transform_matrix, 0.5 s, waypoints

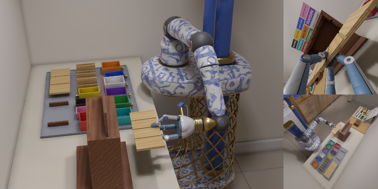R 242 553 941, 100 0 0, 0 -1 -100, 3, tips 0 -16 146, 4 4 145, -6 4 145. Base. Camera 430 1881 1871, -9 -86 -50, -99 12 -3
matrix: -0.001 -0.003 1.000 0.242 -1.000 -0.006 -0.001 0.553 0.006 -1.000 -0.003 0.941; gripper: 0.003; thumb: 0.000 -0.016 0.146; index: 0.004 0.004 0.145; middle: -0.006 0.004 0.145
base: 0.000 0.000 0.000

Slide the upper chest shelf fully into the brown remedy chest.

matrix: 0.016 0.005 1.000 0.280 -1.000 -0.008 0.016 0.587 0.008 -1.000 0.005 0.978; gripper: 0.014; thumb: 0.000 0.005 0.134; index: -0.019 -0.012 0.125; middle: 0.016 -0.010 0.126
